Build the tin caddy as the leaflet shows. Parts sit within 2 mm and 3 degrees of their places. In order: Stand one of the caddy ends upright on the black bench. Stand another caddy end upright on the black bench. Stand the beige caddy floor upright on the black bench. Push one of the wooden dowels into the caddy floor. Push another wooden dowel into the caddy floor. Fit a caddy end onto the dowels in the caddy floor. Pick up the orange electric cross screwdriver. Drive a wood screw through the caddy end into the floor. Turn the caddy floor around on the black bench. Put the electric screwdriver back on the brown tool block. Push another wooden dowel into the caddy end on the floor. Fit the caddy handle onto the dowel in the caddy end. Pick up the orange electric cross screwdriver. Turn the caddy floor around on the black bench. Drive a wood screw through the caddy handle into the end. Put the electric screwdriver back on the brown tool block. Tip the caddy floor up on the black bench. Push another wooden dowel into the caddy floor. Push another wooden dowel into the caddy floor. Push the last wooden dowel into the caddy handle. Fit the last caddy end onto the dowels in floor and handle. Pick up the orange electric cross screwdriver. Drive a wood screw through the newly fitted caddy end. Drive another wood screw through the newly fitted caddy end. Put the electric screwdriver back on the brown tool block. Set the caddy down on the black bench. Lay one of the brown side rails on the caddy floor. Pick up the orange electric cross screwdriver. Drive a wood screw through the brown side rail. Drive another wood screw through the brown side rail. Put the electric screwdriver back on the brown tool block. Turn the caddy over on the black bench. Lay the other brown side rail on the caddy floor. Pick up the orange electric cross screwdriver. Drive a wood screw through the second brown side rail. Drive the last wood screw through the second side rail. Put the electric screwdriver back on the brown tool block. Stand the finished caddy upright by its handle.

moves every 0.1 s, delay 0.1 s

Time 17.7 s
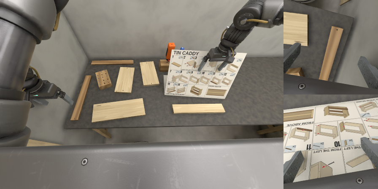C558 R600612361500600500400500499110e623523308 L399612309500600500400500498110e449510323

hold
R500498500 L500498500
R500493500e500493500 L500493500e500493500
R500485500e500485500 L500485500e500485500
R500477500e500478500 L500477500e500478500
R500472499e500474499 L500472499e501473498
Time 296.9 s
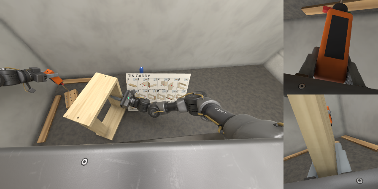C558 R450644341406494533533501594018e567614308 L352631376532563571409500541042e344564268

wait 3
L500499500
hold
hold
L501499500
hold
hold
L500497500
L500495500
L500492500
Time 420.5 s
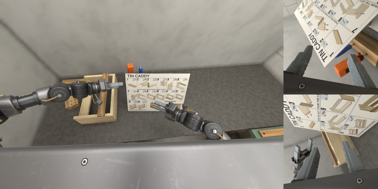C558 R521643321427534559526594478044e611629231 L465628355583540538445570547067e360581290

L487496561522524520500e526472546
L490499562522524519500e535472550
L494503562523524519500e544472552
L505512557524524520500e555476552
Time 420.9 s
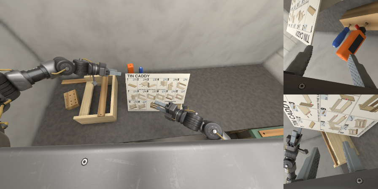C558 R521643321427534559526594478044e611629231 L461627379582552524454536581067e374571309

L515520550523523520500
L520522534519518516500
L519520520514513512500
L511513508508507507500
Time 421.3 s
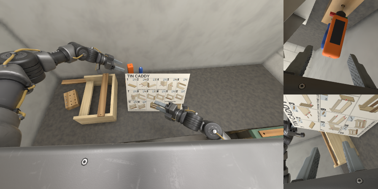C558 R520643321427534559526594478044e610629231 L467635394575563518474503597067e395566323

L504506502
hold
hold
hold
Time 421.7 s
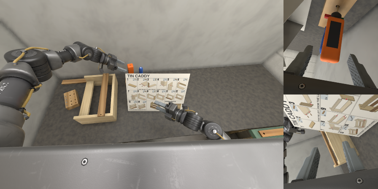C558 R521643321427534559526594478044e611629231 L469636395574565518476500597067e398566324

hold
hold
hold
L500501500
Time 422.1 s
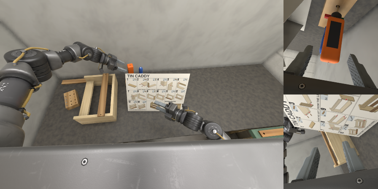C558 R520643321427534559526594478044e611629231 L469636395574565518476500597067e398566324

L500501500
hold
hold
L508506502499500500500
L517513505498501501500
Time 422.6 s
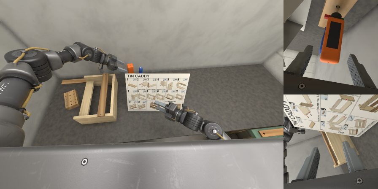C558 R520643321427534559526594478044e611629231 L469637395574565518476500597067e399567325

L525519507
L526521508499501502500
L524521506
L520517505
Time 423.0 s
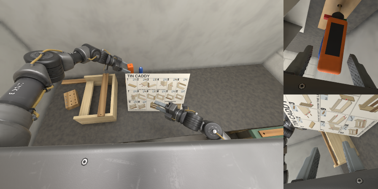C558 R520643321427534559526594478044e611629231 L478644397573566515478502597067e413572327

L514513503
L510509502
L506505502
hold
